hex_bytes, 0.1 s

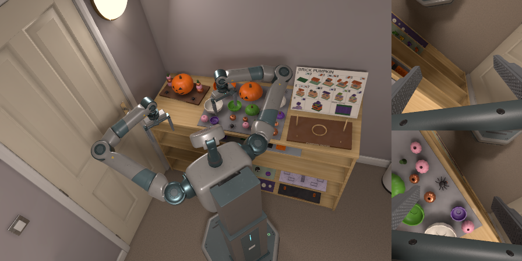R -74 1306 1216, -1 100 0, -89 -1 -46, 128. L -468 1288 1062, 0 100 0, -87 0 -49, 128. Base. Camera 1581, -16 76 63, 98 20 0

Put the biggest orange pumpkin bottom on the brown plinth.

71576E8547D98078BF000800800800800800800000800800800
